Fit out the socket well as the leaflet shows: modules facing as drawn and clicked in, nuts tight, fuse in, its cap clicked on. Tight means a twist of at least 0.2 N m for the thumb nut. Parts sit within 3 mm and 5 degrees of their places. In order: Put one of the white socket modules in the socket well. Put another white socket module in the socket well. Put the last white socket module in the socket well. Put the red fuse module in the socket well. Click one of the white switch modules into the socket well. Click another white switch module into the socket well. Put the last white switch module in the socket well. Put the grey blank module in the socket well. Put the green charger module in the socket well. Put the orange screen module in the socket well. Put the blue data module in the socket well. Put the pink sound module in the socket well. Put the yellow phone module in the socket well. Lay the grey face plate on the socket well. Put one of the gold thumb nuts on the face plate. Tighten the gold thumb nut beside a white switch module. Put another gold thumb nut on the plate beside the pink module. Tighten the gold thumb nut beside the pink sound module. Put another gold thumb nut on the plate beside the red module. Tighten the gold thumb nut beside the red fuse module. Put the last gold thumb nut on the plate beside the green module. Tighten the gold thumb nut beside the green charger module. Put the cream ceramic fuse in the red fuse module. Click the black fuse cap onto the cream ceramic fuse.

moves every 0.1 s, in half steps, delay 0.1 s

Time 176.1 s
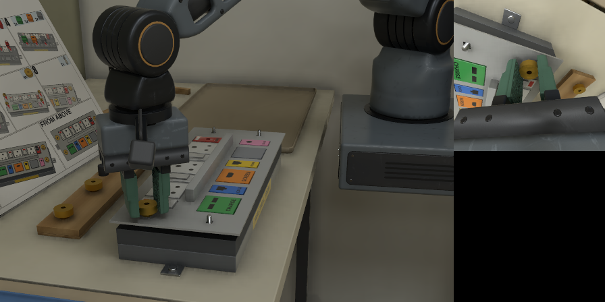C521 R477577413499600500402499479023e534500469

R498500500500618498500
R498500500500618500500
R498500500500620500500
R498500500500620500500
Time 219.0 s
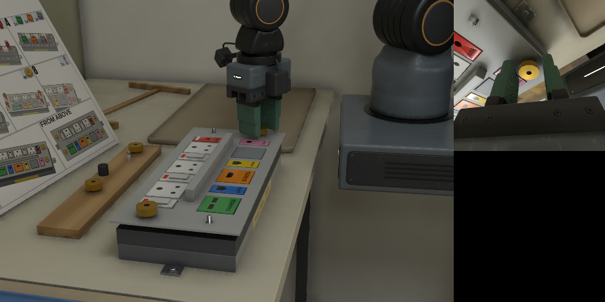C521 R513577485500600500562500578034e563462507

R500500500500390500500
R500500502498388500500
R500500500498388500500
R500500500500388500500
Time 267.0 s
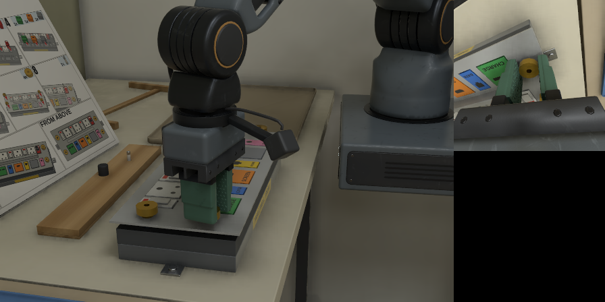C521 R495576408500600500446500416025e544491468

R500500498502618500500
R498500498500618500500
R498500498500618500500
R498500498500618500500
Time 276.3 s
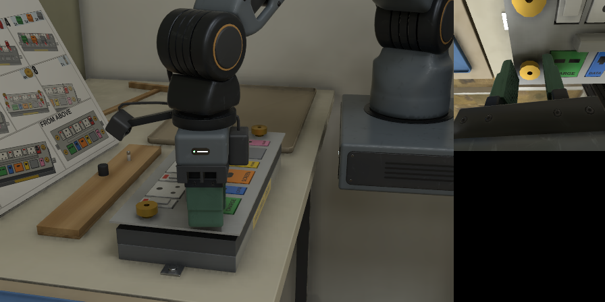C521 R495577408500600500495500600035e543492467

R500498500500390500500
R500500500498390500500
R500500500498390500500
R500500500500396500465
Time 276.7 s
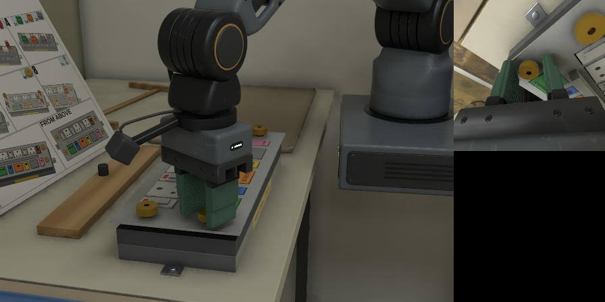C521 R495577408500600500423500564035e544491467

R500500500500428500500
R502500500500460500500
R500500500500484500500
R500500500
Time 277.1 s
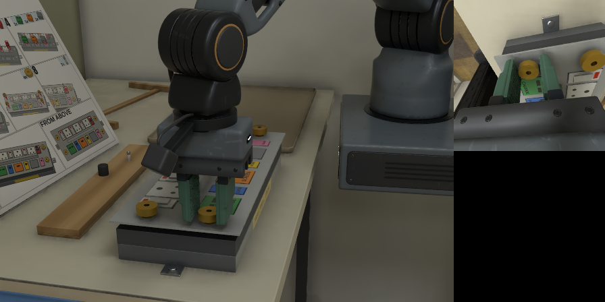C521 R495577408500600500402500522025e544491467

hold
hold
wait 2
R498500502500544500500
R498500502500588500500
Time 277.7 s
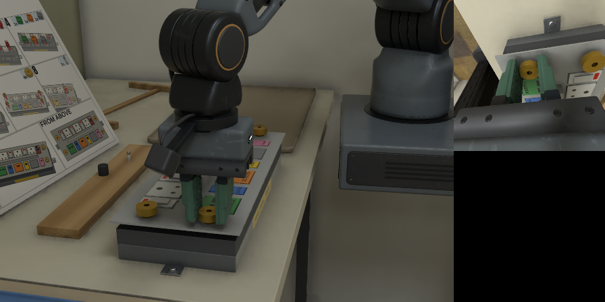C521 R495577408500600500403500525024e544491467

R498500502502606500500
R498500502502608500500
R498500500500610500500
R500500500500606502500
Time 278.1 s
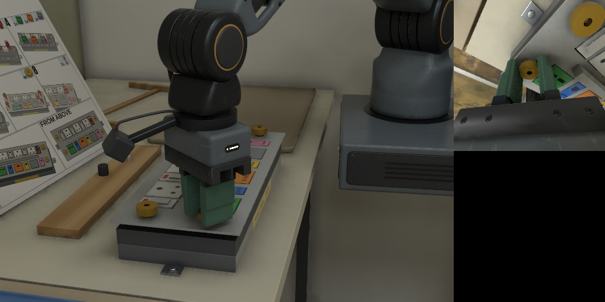C521 R495577408500600500449500586024e544492467

R500500500500590502500
R500500500500574500500
R498500500500566500500
R498500500500564500500
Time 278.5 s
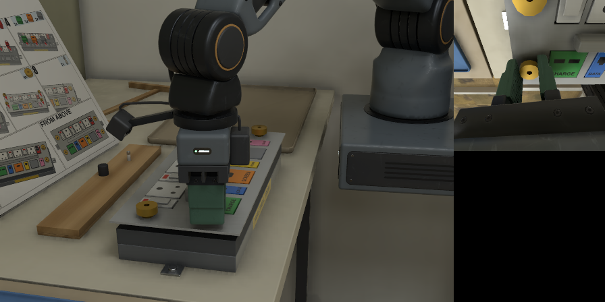C521 R495577408500600500511500599024e544491467

R498500500500564500500
R498500500502564500500
R498500500502564500500
R498500498500564500500
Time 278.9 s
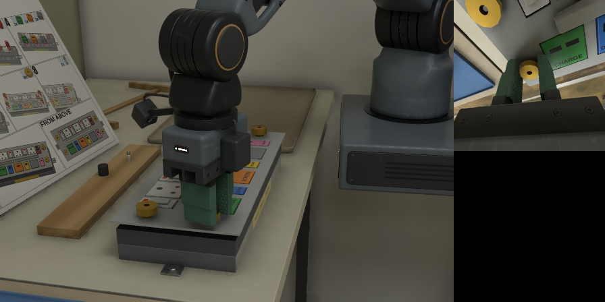C521 R495577408500600500555500583024e544491467

R498500498500566500500
R500500500500498500500
hold
hold
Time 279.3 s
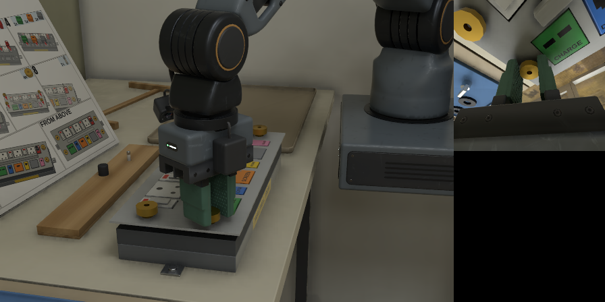C521 R495577408500600500570500572023e544491467

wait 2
R500500500500504500500
R500500500500508498500
R500500500500508498500
hold
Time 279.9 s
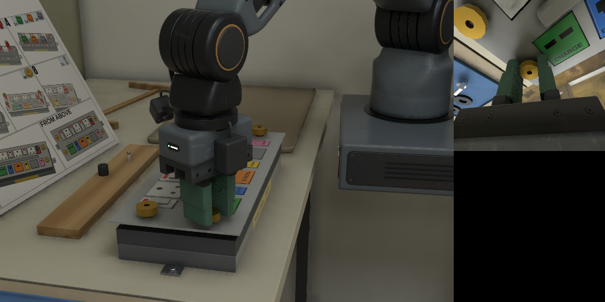C521 R495577408500600500570500571023e544491467

R500500500500504500500
hold
R500500500500504500513
hold
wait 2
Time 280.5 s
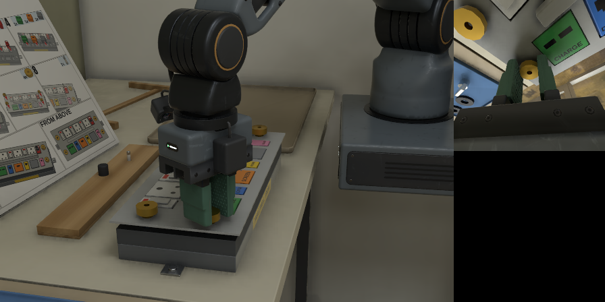C521 R495577408500600500571500570023e544491467

hold
hold
R500496502
R498480506
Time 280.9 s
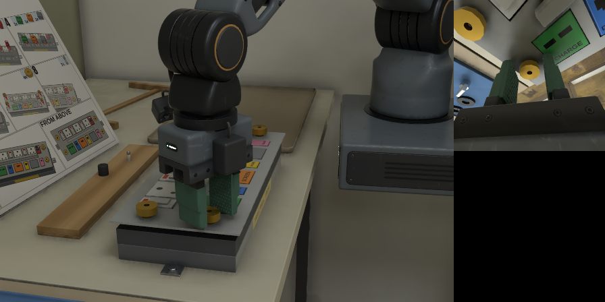C521 R495577408500600500572500569036e544491467

R491464517
R475470549500498500500
R461486582
R454496597500496500500
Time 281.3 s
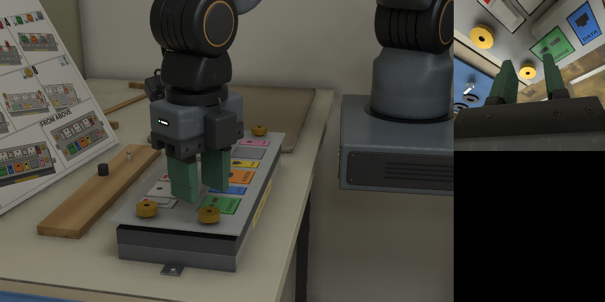C521 R491571415500600500571500570036e544488471

R452498601500492500484
R452500601500492500500
R452500601500492500500
R452500599500492500500
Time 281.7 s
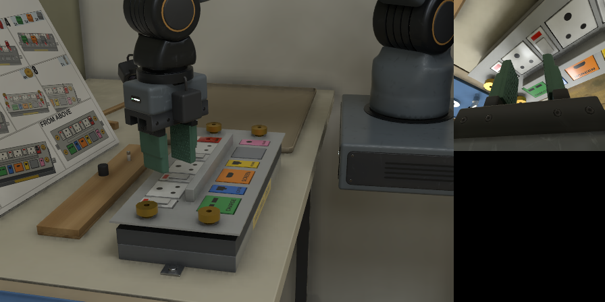C521 R481571437500600500568500573032e540482482

R452498601500492500500
R452500601502492500500
R454500601502492500500
R452500599500492500500
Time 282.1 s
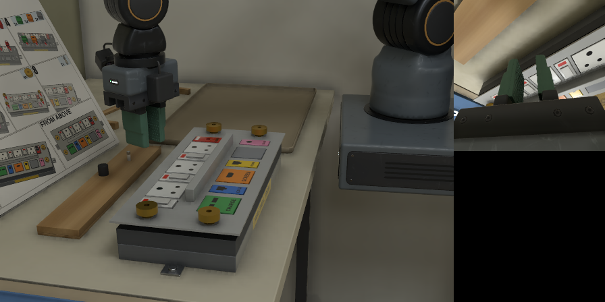C521 R470571459500600500563500578020e536480491

R452500599500492500500
R454510597500492500500
R459520590502494500500
R470534562
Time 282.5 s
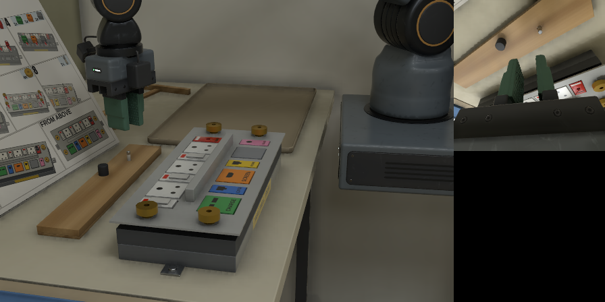C521 R460573480501600500558500581020e531481500

R486544529
R495540510500500502500
R500528502
R500514500
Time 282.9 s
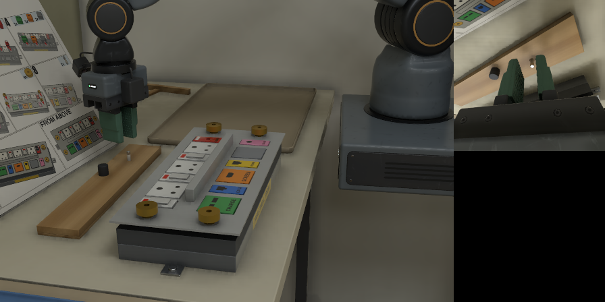C521 R457581487500600500558500582020e527485503

hold
hold
hold
R504510498
R508522498
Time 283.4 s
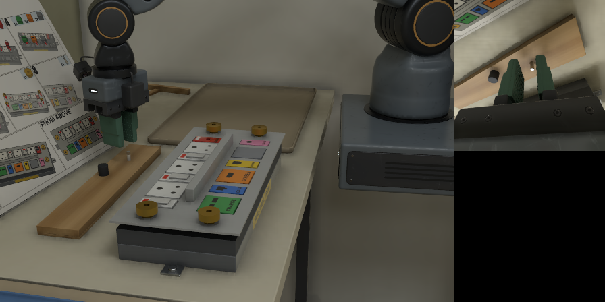C521 R457582487500600500558500582020e526486503

R506524498
R502518500
R500510500
R500504500
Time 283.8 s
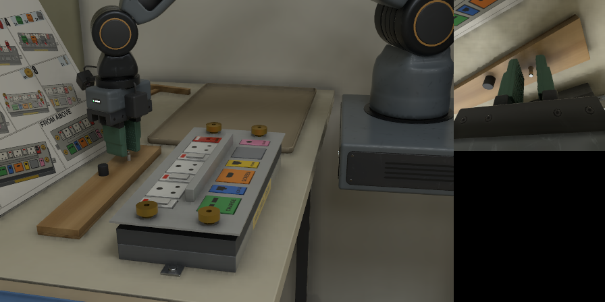C521 R458586486500600500558500582020e525487502

hold
R500500500500500500495
hold
hold
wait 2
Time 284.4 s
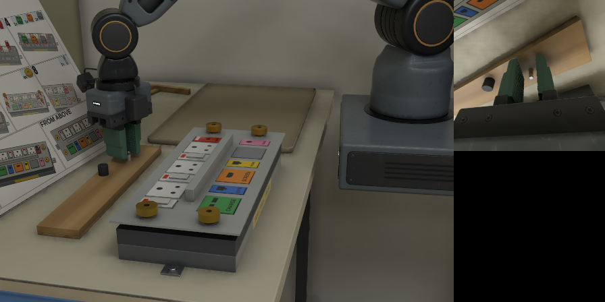C521 R458587486500600500558500582018e525488502

R500500500500500500495
hold
R500500500500500500497
hold
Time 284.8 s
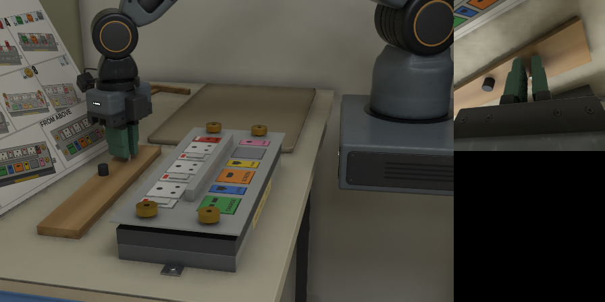C521 R458587486500600500558500582006e525488502

R500500500500500500497
hold
hold
hold
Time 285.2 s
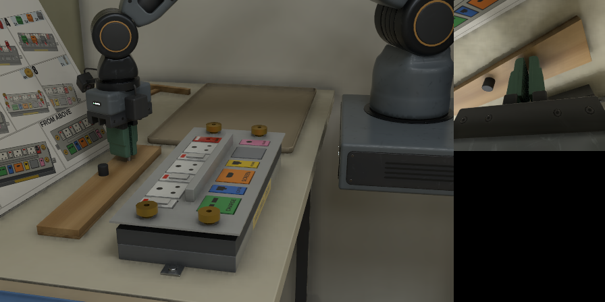C521 R458587486500600500558500582005e525488502

hold
R500482500500500500505
R500458500
R500432500
R506420500500498500500
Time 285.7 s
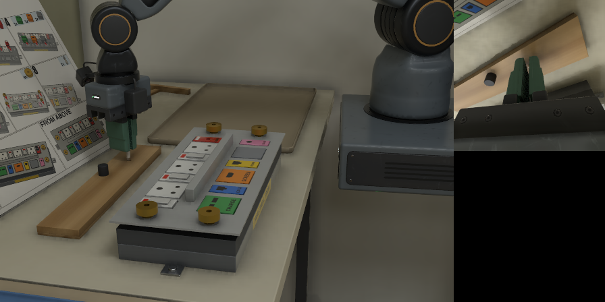C521 R458583486500600500558500582005e526486503

R532430496500494500500
R563452490500490498500
R585476485500488498500
R593494484500488498500
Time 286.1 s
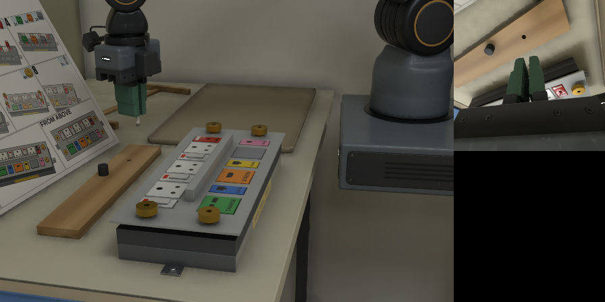C521 R465568485500600500554500584005e536477504

R595500484500490500500
R589502485500492500500
R567508488
R541516492500498498500
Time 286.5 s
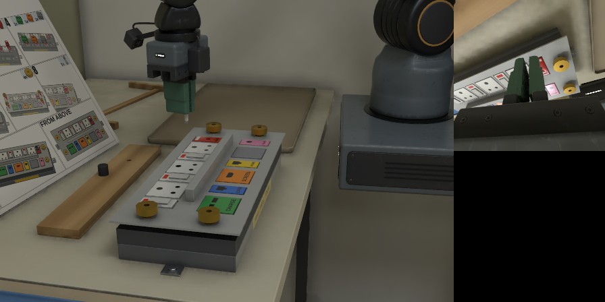C521 R484568482499600500548500588005e549468505

R520522497
R508520498
R502512500
hold
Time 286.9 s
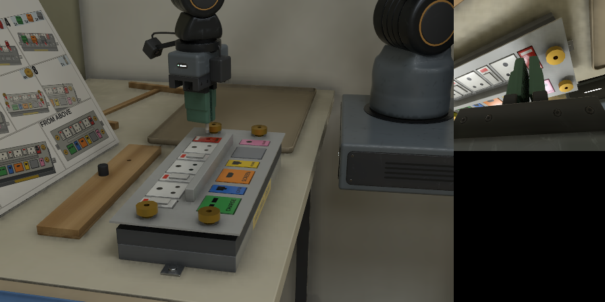C521 R490572481500600500547500588005e551467504

hold
hold
R500502500
R500506502
R500508502
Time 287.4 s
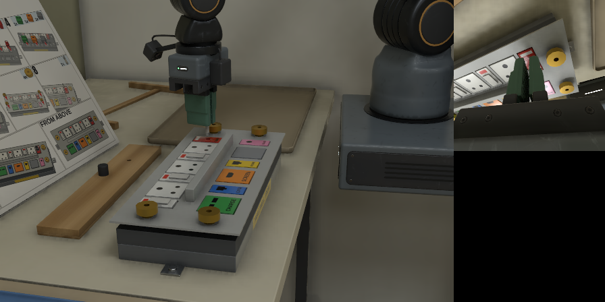C521 R490572481500600500547500588005e551467504

R500508502
R502506500
R500506500
R500508500
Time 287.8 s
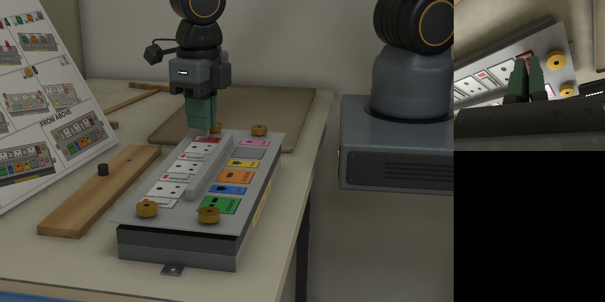C521 R490574481500600500547500588005e550468504

R500508500
R500506500
R500506500
R500508500
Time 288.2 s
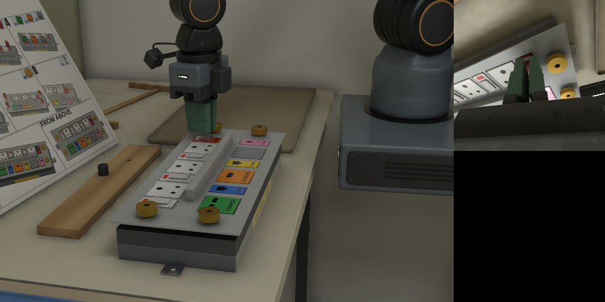C521 R490575481500600500547500588005e549468503

R500508500
R500506500
R500506500
R500508502
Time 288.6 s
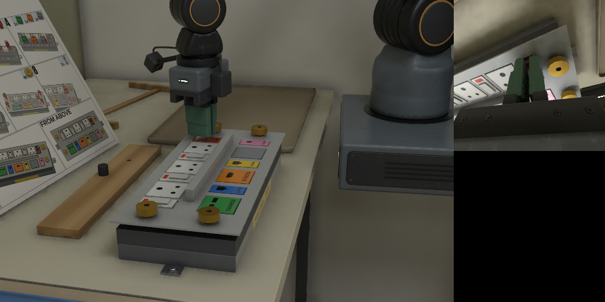C521 R490577481500600500547500588005e548469503

R500508502
hold
R500500500
hold
hold
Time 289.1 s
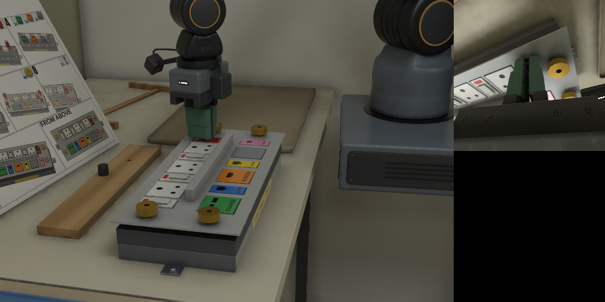C521 R490578481500600500547500588005e548469503

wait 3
R500496500500500500510
R500492500500500500509
R500486500
R498480500
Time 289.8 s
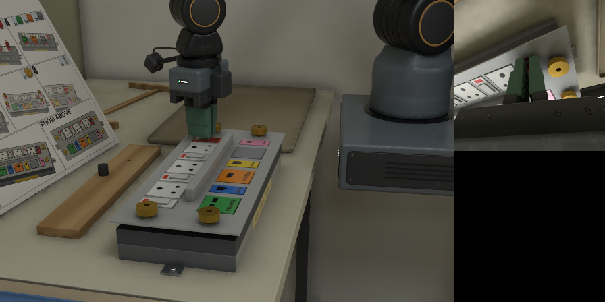C521 R490577481500600500547500588006e548469503

R484476497500498500500
R466474492500494500500
R437484482500476500500
R409496473500456500514
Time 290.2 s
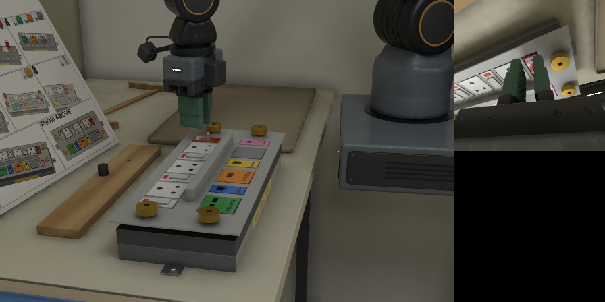C521 R487572480500600500545500589014e548469503

R396502470500442500500
R394502470498436500500
R398508472498436502500
R403520472500440502500
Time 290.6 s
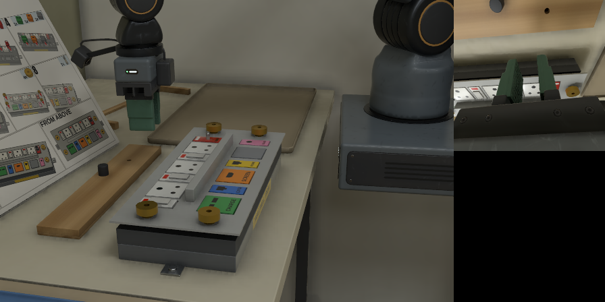C521 R466571474501600500507500600027e535479499

R433534480500458502500
R467544490500478502500
R488540497
R496528498
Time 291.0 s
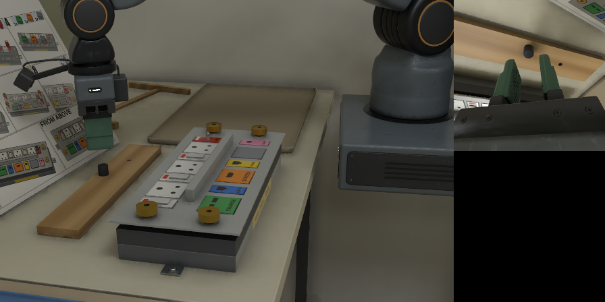C521 R451578470500600500475500597028e524492495

R500514500
hold
hold
R500500500
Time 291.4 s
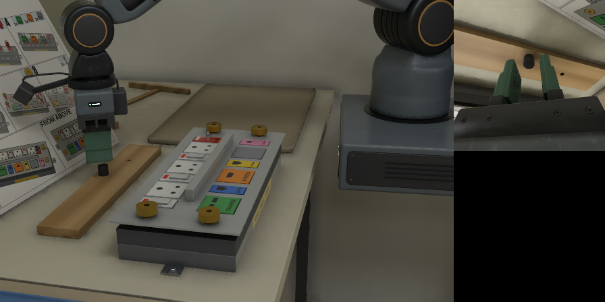C521 R451582470500600500475500597028e522493495

R500502500
R500514498
R502526498
R502528498
R500522498
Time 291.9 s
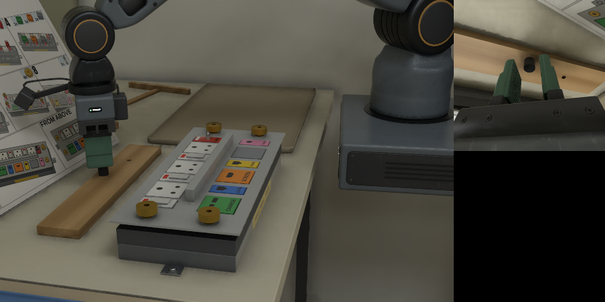C521 R451585470500600500475500597028e522495494

R500512500
R500504500
hold
R500498500500500500472
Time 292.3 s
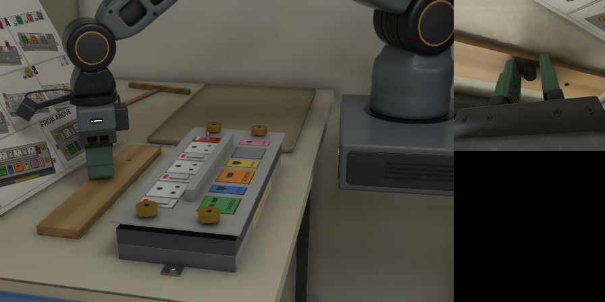C521 R451588469500600500475500597028e521496494

hold
R500500500
hold
hold
